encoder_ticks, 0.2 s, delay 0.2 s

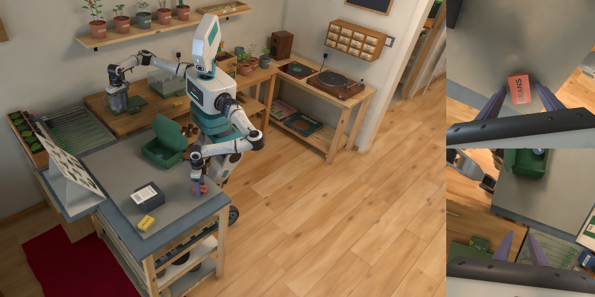R joints 109 38 -98 79 -77 97 -72, 533 -243 225, 0 0 -100, 93 38 0, 40. L joints 101 85 -116 116 -97 81 -9, 336 427 28, -7 5 -100, -65 -76 0, 79. Torso joints 338. Base. Camera 906 1493 1307, -43 -65 -63, -85 52 5
3286,2486,937,2943,1177,3151,1226,40,3196,3014,725,3367,949,2965,1948,79,338,0,0,2048

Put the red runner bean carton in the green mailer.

3286,2485,937,2942,1177,3152,1226,40,3195,3014,725,3370,946,2965,1948,39,338,0,0,2048
